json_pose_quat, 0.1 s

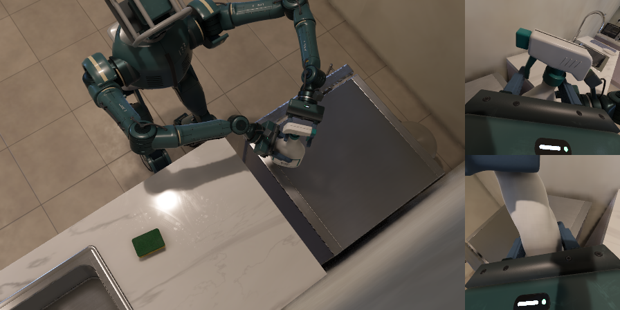R 608 170 1035, 71 56 -42, 62 -79 0, 56. L 618 169 1149, 62 -74 -27, -76 -65 2, 62. Camera 928 -368 2502, -27 24 -93, 58 82 4
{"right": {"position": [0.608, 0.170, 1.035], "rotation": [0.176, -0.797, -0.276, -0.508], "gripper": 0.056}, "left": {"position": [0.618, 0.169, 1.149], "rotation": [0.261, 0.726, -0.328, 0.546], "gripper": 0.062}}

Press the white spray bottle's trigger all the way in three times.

{"right": {"position": [0.607, 0.169, 1.037], "rotation": [0.175, -0.797, -0.273, -0.509], "gripper": 0.048}, "left": {"position": [0.618, 0.170, 1.149], "rotation": [0.256, 0.725, -0.330, 0.548], "gripper": 0.075}}
